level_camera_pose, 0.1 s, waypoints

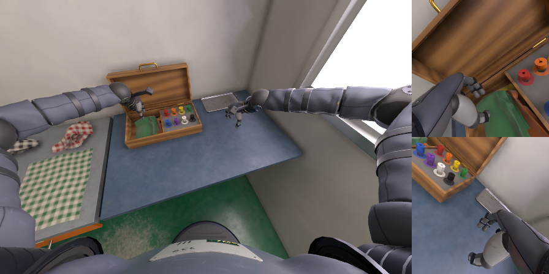R 139 498 498, 0 100 0, -44 0 90, 57, tips 15 11 124, 24 83 125, 6 83 125, -10 41 66, -21 39 59. L -333 486 541, 0 100 0, 32 0 -95, 36, tips 15 -22 124, 24 -72 125, 6 -72 125, -10 -40 66, -22 -39 59. Base. Head 0 52. Camera 592, 0 78 62, 100 0 0
R535625374500600500456500590057t500500500i500500500m500500500r500500500l500500500 L417621385500600500532500405036t500500500i500500500m500500500r500500500l500500500 B500500500 E500500

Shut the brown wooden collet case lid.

R535624374500600500455500589056l501500500 L417621384500600500530500405036t500500501m500499500l501500500 E498499
